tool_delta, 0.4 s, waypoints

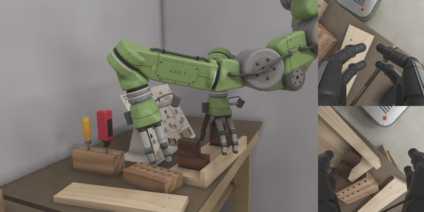R 177 288 917, 0 100 1, 30 1 -95, 126, tips 19 -74 146, 18 74 147, -18 74 147, -18 -75 146. L -7 253 701, 26 96 2, 8 0 -100, 17, tips 19 16 147, 18 -17 147, -18 -16 146, -18 17 146. Base. Camera 420, -1 17 98, 100 4 0

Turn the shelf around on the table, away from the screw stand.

R502496501499500499500t500501500i500501500m500500500r500507502 L502496499500500500499t500499499i500500500m500500500r500500500 B500524473
